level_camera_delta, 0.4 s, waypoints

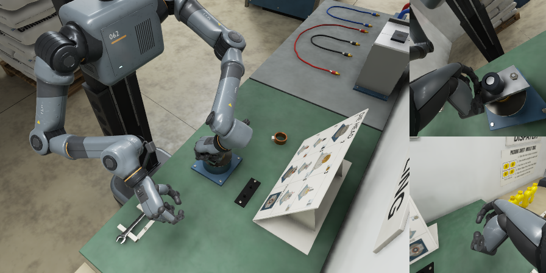R -84 734 373, 71 70 7, 11 -1 -99, 9, tips 17 28 108, 26 64 109, 6 44 75, -13 40 66. L -6 827 615, 2 100 1, 90 -2 -43, 9, tips 17 -29 107, 26 -64 109, 6 -44 74, -13 -40 67. Base. Camera 918, -2 76 65, 100 3 0

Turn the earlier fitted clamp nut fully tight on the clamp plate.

R500500500500500500499t500500500i500500500m500501500r500500500 L500500500500500500495t501500500i500509500m500500500r500500500 B500500500
